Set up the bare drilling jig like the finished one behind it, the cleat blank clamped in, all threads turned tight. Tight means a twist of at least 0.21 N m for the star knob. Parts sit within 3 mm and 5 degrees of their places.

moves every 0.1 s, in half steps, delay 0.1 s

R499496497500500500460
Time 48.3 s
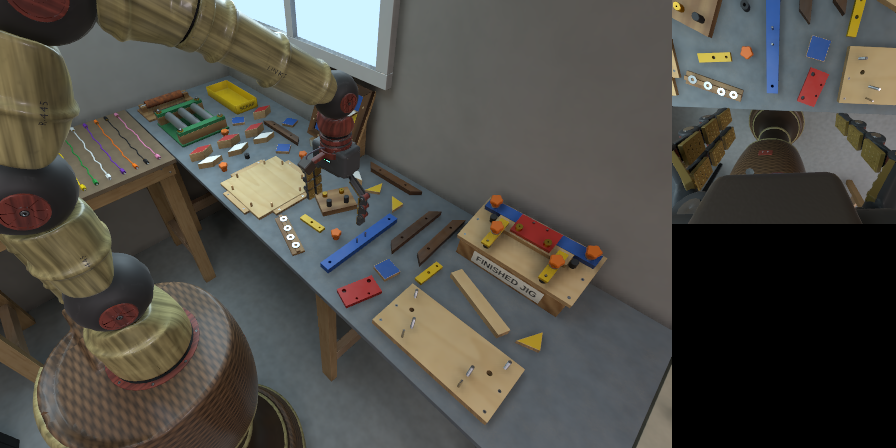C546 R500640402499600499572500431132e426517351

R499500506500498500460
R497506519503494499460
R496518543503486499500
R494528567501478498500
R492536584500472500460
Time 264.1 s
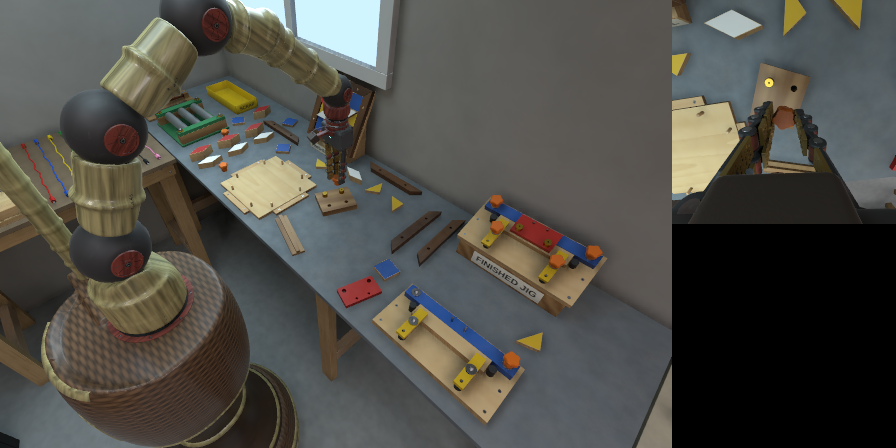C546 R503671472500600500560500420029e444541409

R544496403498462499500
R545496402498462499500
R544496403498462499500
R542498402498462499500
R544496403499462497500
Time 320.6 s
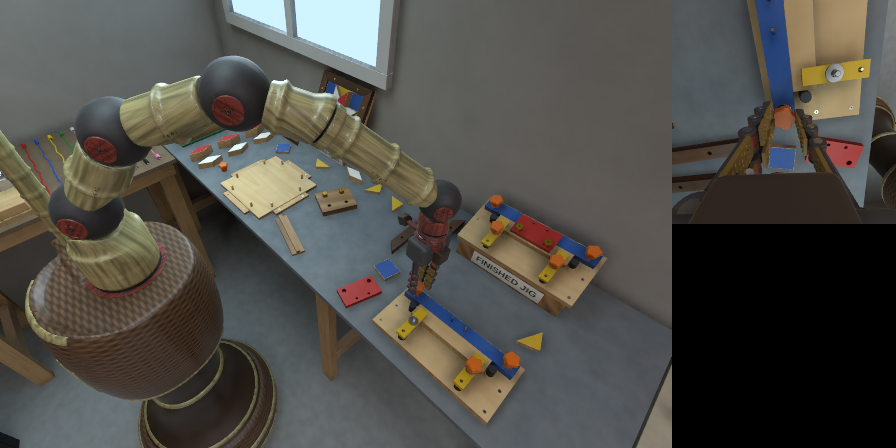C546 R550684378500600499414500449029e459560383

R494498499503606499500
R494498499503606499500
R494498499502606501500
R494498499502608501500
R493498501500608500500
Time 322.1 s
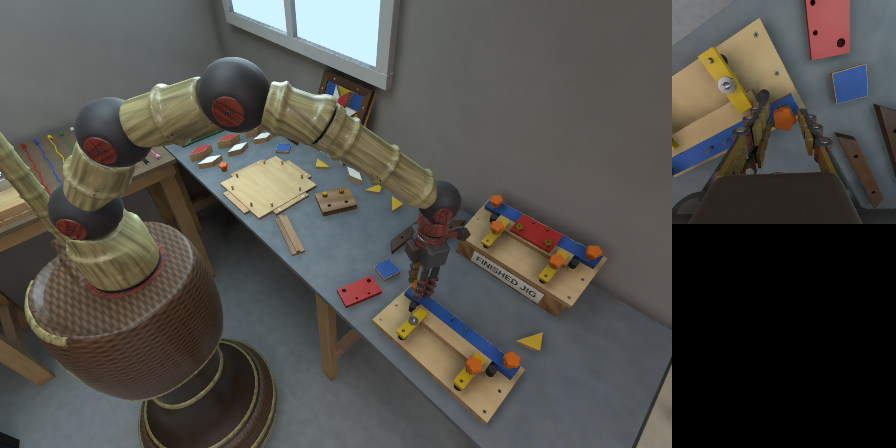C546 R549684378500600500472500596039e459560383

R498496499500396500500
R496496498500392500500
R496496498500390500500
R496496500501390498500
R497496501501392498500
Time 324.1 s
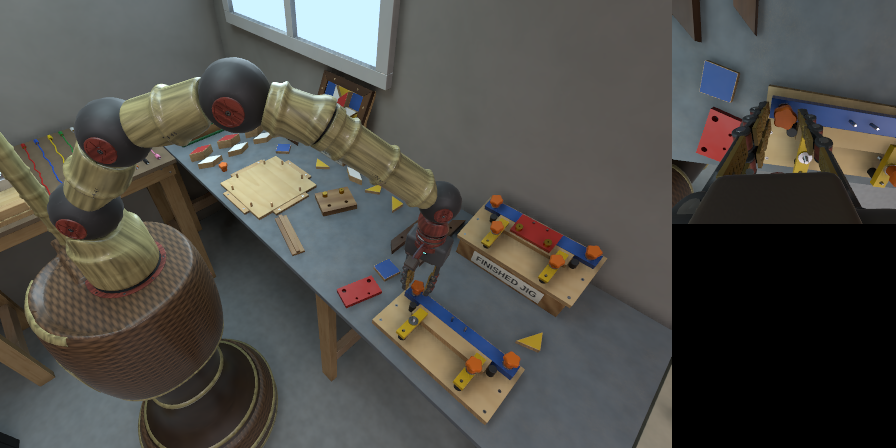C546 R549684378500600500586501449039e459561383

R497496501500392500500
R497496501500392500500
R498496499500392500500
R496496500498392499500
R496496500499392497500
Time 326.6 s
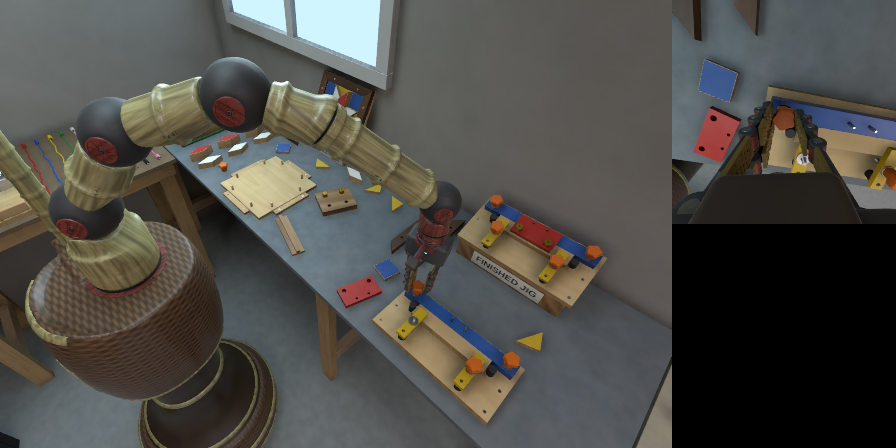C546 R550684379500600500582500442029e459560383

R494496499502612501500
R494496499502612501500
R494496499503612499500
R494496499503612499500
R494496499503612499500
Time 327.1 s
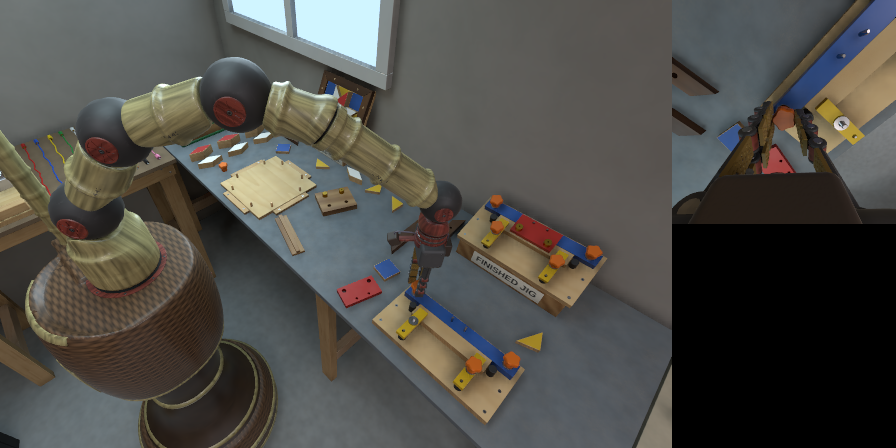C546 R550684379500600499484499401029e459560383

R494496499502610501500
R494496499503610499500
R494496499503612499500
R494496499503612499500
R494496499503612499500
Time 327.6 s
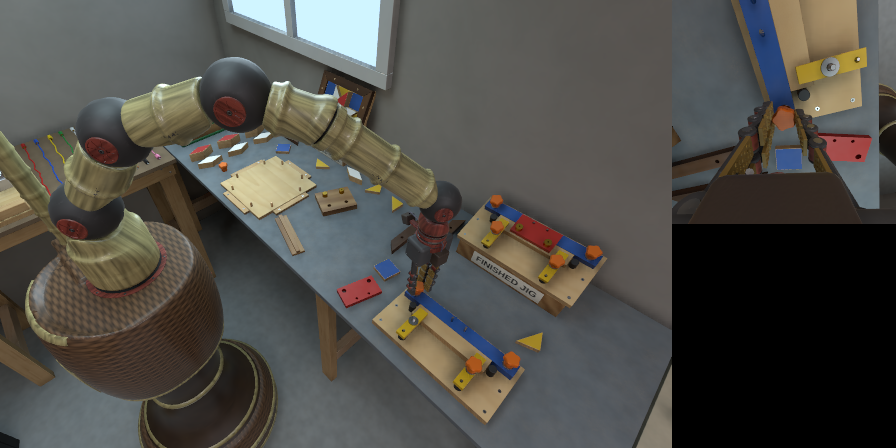C546 R550684378500600499408499461029e459560383

R494496499503612499500
R494496499501612498500
R494496499500612500500
R496496500500610500500
R496496500500610500500
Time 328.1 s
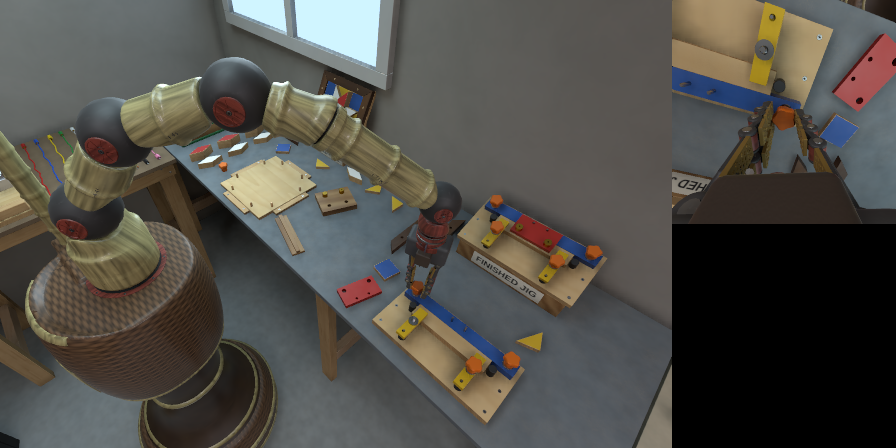C546 R550684378500600500413500549029e459560383

R496496500502604501510
R496496500500568500500
hold
hold
hold
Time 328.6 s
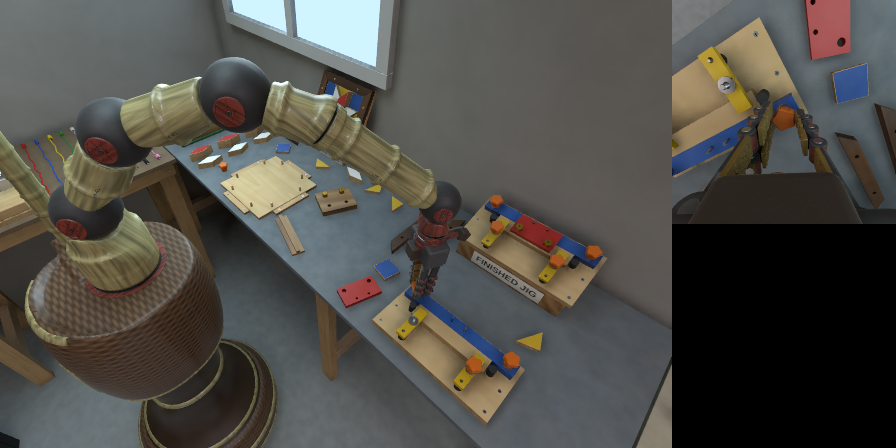C546 R549684378500600499474501597032e459560383

hold
R497496501501494498500
R497496501501456498500
R496496500500416500500
R496496498500396500500
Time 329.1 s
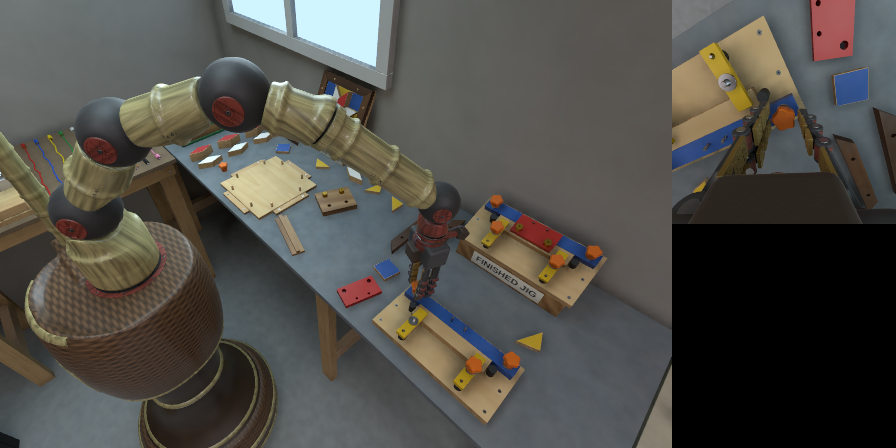C546 R549684378500600500462500592039e459560383

R498496499500392500500
R497496501498390499500
R497496501498390499500
R496494500500392500500
R496494498500392500500
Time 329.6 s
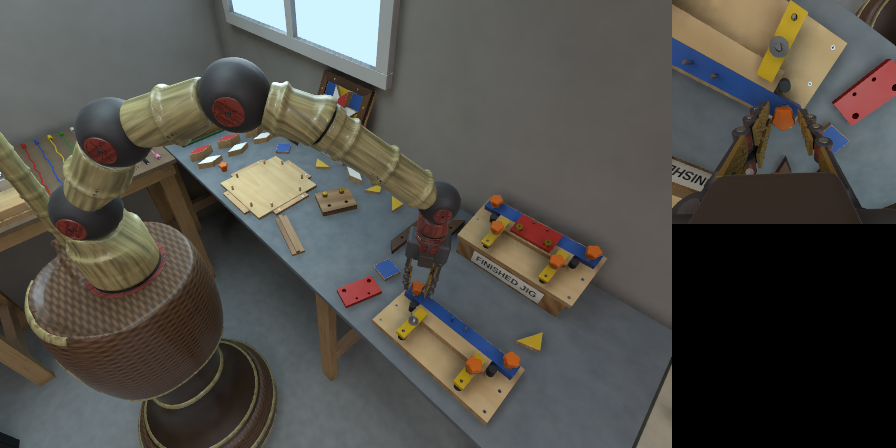C546 R549685378500600500404500529039e459560383

R498496499498392499500
R497496501498392499500
R497496501500392500500
R496496500500390500500
R496496498500390500500
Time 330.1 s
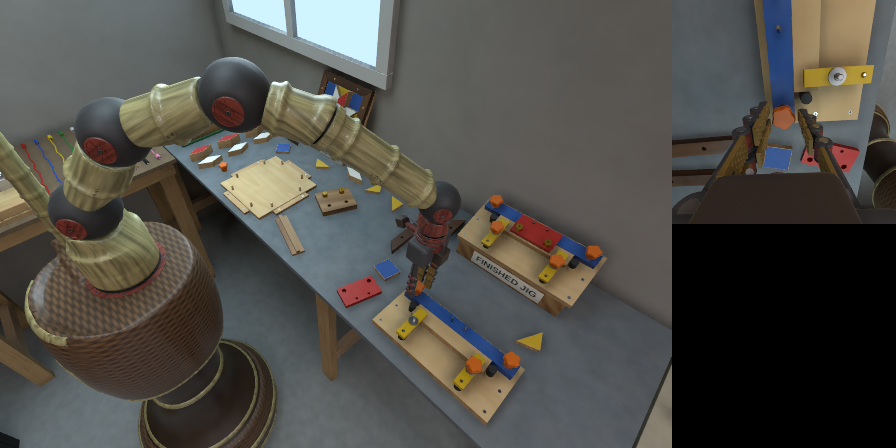C546 R549684378500600500431500428039e459560383

R497496501498392499500
R497496501498392499500
R497496501498392499500
R498496499500392500500
R496496498500392500500
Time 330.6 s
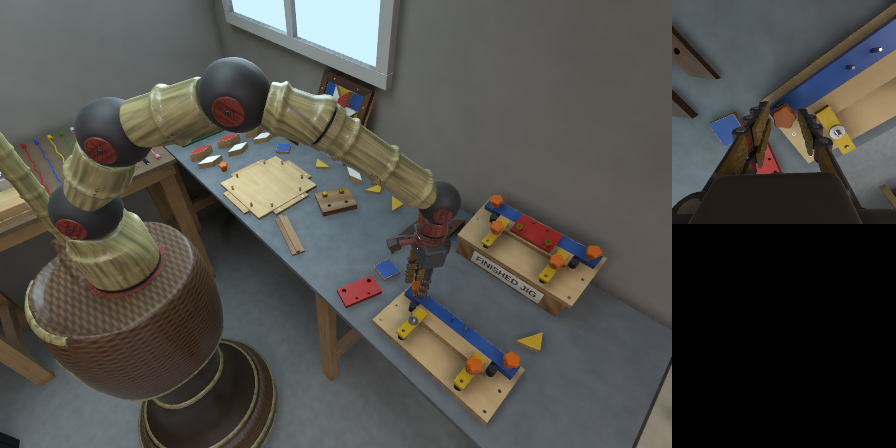C546 R549684378500600500523500403039e459560383

R496496498500392500500
R497496501498390499500
R497496501498390499500
R497496501498392499500
R497496501500392500500
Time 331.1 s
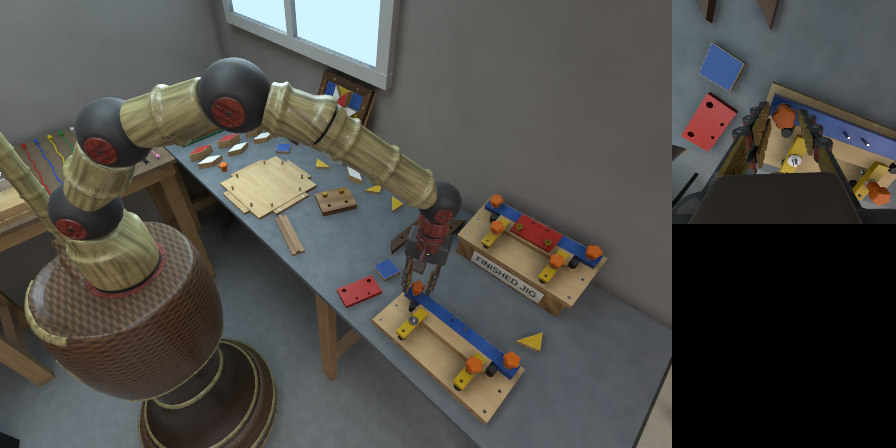C546 R549684378500600500595500468039e459561383

R497496501500392500500
R496496498500392500500
R496496500500392500500
R497496501501392498500
R497496501499398497480
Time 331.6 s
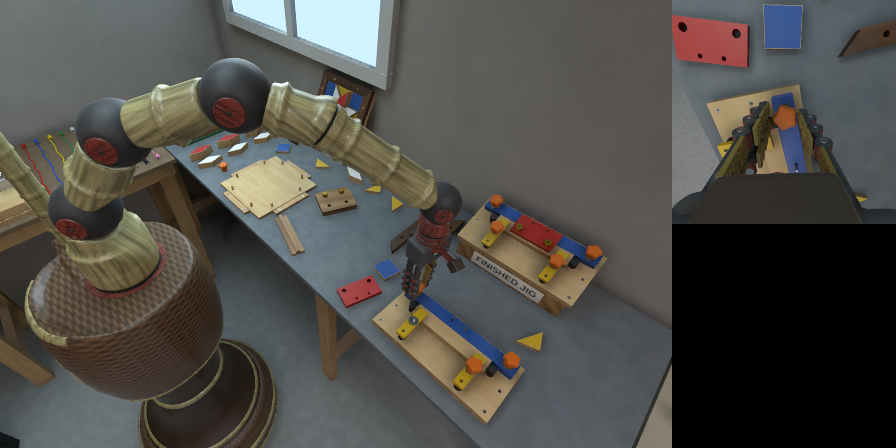C546 R549684378499600500579501562039e459561383

R496496498498430499500
R496496500500466500500
R497496501500488500500
hold
hold
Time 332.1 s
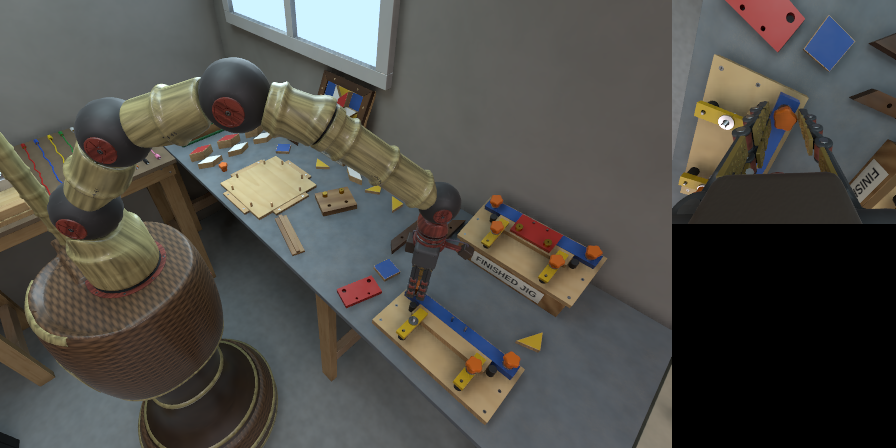C546 R549685378500600500536500593038e459561383

hold
hold
hold
R496494498500546500500
R496494498500590500500
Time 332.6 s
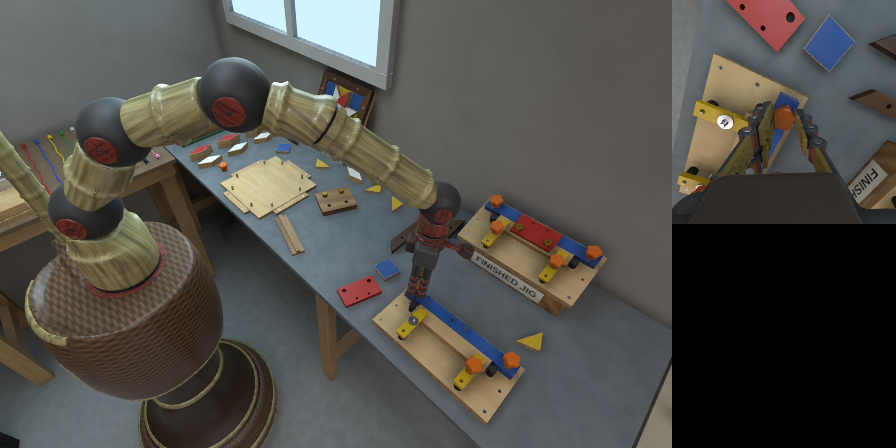C546 R549685379500600500536500593029e459561383

R496494498500608500500
R496494498502610501500
R496494498503612499500
R495494497501612498500
R495494497500612500500
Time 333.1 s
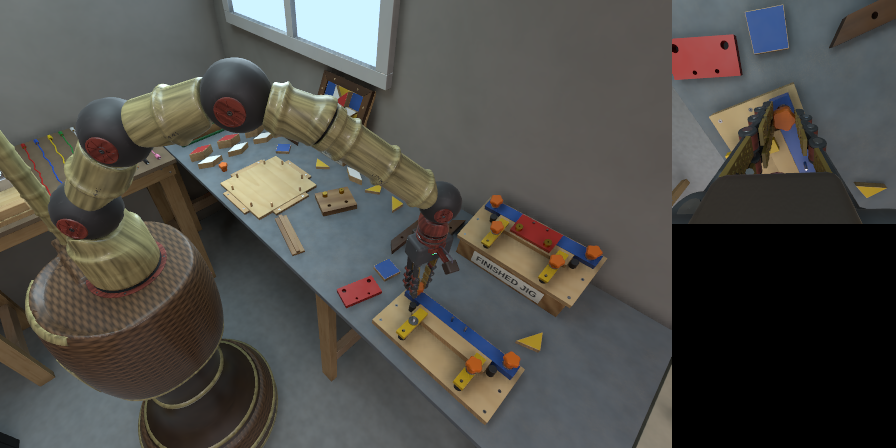C546 R550685379500600500592500539028e459561383

R495494497500612500500
R495494497500612500500
R495494497500612500500
R493494496500612500500
R493494496501610498500
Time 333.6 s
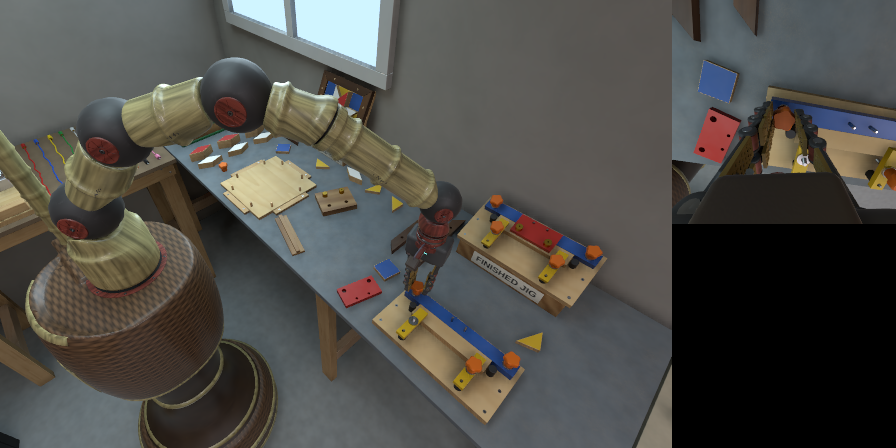C546 R550685379500600500575500434028e459561383

R492494498501610498500
R492496498502612501500
R492496498502612501500
R492494498502612501500
R492494498502612501500
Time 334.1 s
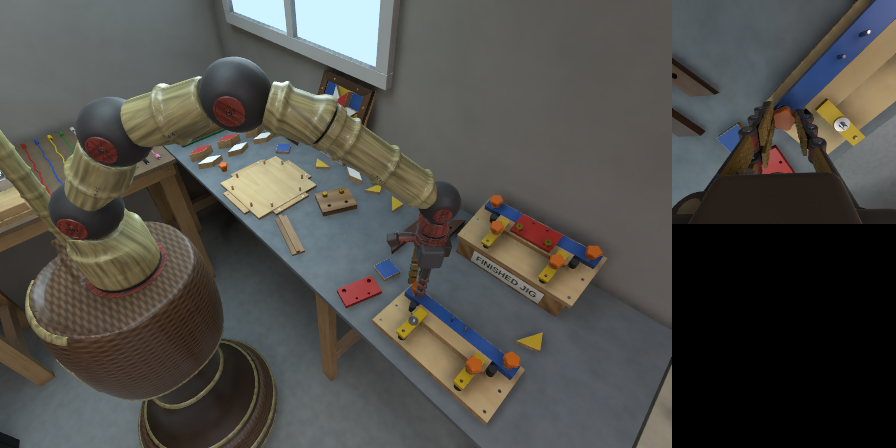C546 R550685378501600499484499401028e459560383

R494494499504612502500
R493496501504612500500
R493496501503612499500
R493494501503610499500
R493496501503610499500
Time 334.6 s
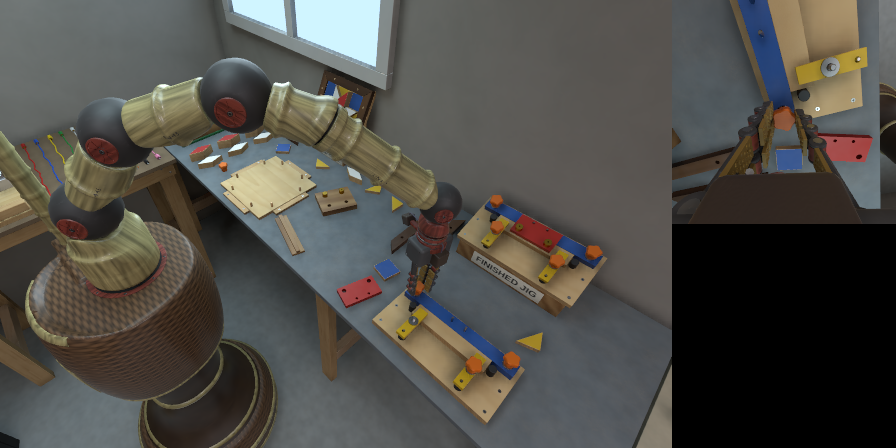C546 R550685378500600500412499452028e459561383

R493496501501612498500
R495496502500612500500
R495494502500612500500
R496494500501612498500
R496494500501612498500
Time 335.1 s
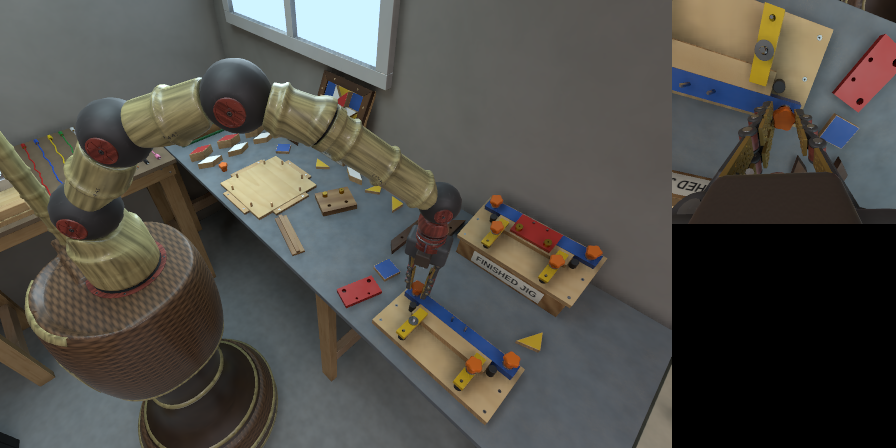C546 R550685378500600500418500557028e459561383

R496494500502604501510
R496494500500566500500
hold
hold
hold
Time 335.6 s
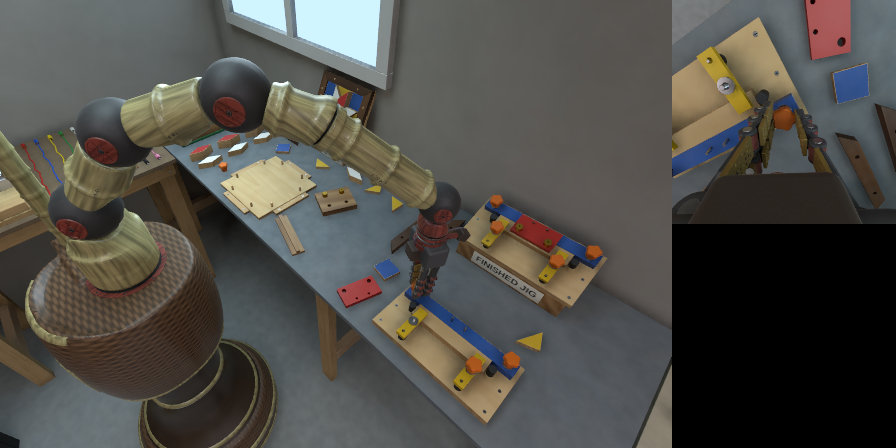C546 R549685378500600500474500597029e459561383

hold
R499498502500492500500
R499498502500456500500
R498496499500416500500
R496496498500396500500
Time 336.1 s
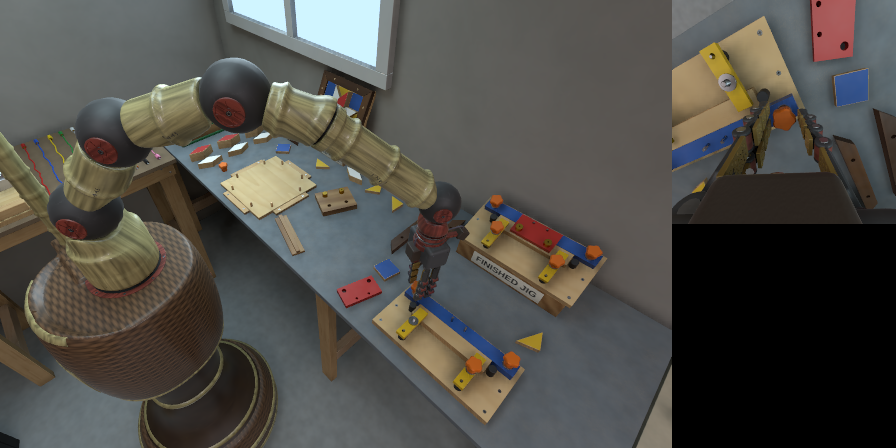C546 R549685378500600500461500592039e460561383

R496496500500392500500
R496496500500392500500
R497496501500392500500
R498496499500392500500
R497496501501390498500
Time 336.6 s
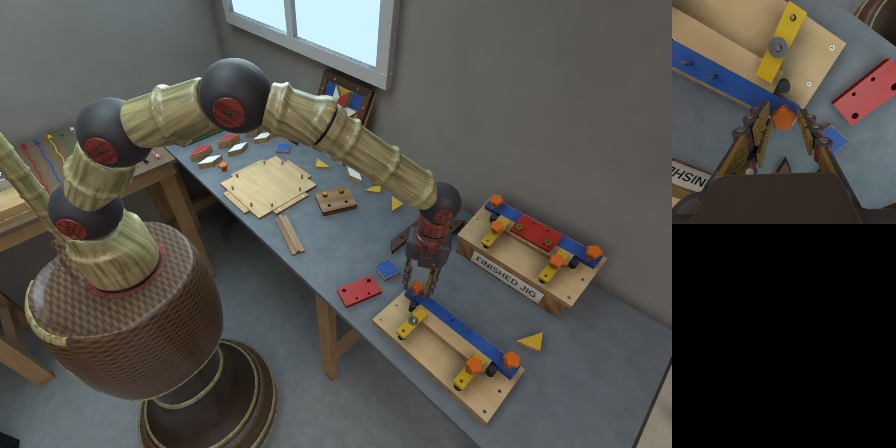C546 R549685378499600500402499520039e460561383

R496496500499390497500
R496496500498392499500
R497494501498392499500
R498496499500392500500
R496496498500392500500
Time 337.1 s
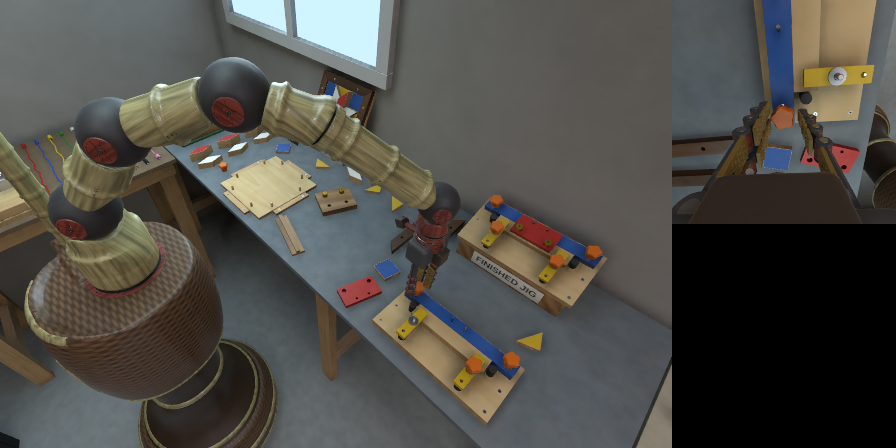C546 R549685379500600500431500428039e459560383

R496496498498392499500
R497496501498390499500
R497496501498390499500
R497496501500392500500
R497496501500392500500
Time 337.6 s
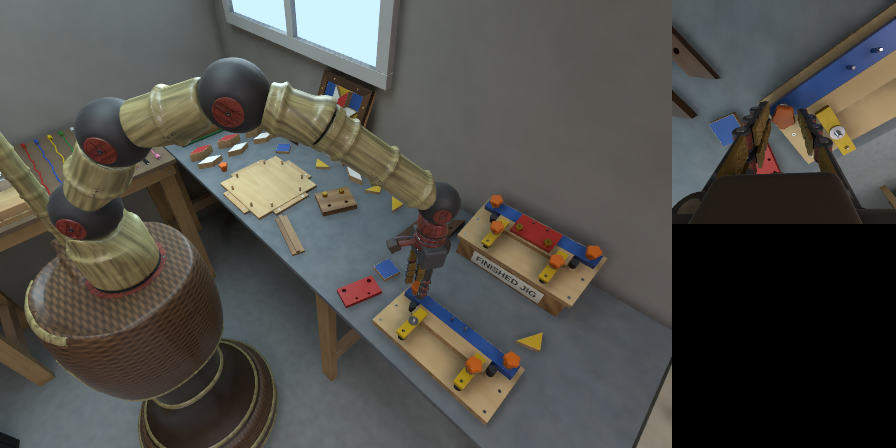C546 R549685378500600500524500403039e459561383

R498496499498392499500
R498496499498392499500
R496496500498392499500
R496496500500390500500
R497496501500390500500
